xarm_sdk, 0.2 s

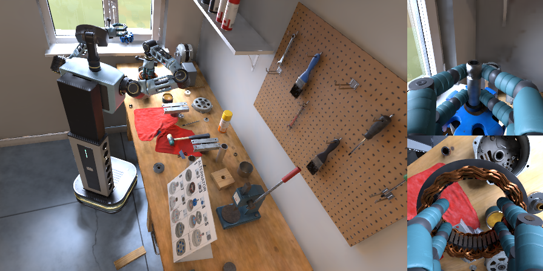R 331 -209 246, 0 1 -100, 100 9 0, 59, tips 18 -40 138, 19 35 138, -19 34 139, -19 -40 138. L 545 61 406, 82 -57 0, -57 -82 0, 8, tips 18 11 130, 19 -13 131, -19 -14 131, -19 12 130. Base. Camera -1021 -754 1281, 69 4 -72, 25 -95 19
right.set_servo_cartesian([331.1, -208.6, 246.1, 179.8, -0.7, 95.2])
right.set_gripper_position(449)
right.move_thumb(17.7, -40.2, 137.5)
right.move_index(18.6, 35.0, 138.5)
right.move_middle(-18.6, 34.4, 138.7)
right.move_ring(-18.6, -40.3, 138.1)
left.set_servo_cartesian([545.2, 61.4, 405.6, 146.3, -89.7, -0.9])
left.set_gripper_position(62)
left.move_thumb(18.1, 11.0, 130.1)
left.move_index(18.6, -13.3, 130.6)
left.move_middle(-18.6, -14.1, 130.7)
left.move_ring(-18.6, 11.9, 130.2)
base.move(0.0, 0.0, 0.0)

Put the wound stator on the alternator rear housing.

right.set_servo_cartesian([335.4, -258.5, 240.4, 179.7, 0.0, 85.2])
right.set_gripper_position(850)
right.move_thumb(30.7, -93.9, 111.0)
right.move_index(18.6, 104.0, 102.5)
right.move_middle(-18.6, 103.6, 102.7)
right.move_ring(-18.6, -103.5, 101.9)
left.set_servo_cartesian([542.7, 61.1, 410.3, 33.9, -89.7, 111.5])
left.set_gripper_position(0)
left.move_thumb(18.6, -11.0, 117.9)
left.move_index(18.6, 22.0, 108.0)
left.move_middle(-18.6, 21.6, 107.9)
left.move_ring(-18.6, -21.0, 108.5)
